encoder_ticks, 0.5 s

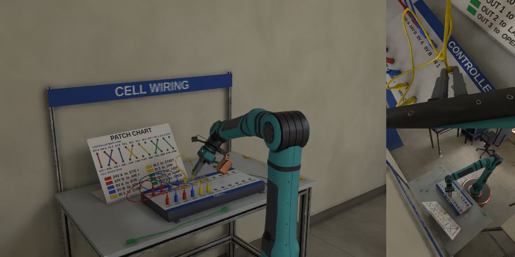R joints 18 -7 115 35 70 86, 599 -51 97, 25 49 -83, 89 -45 0, 11. Camera -681 878 694, 79 -57 -24, -59 -81 -2
2258,1968,3362,2451,2845,3030,11

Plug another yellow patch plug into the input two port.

2255,1970,3375,2454,2831,3022,0
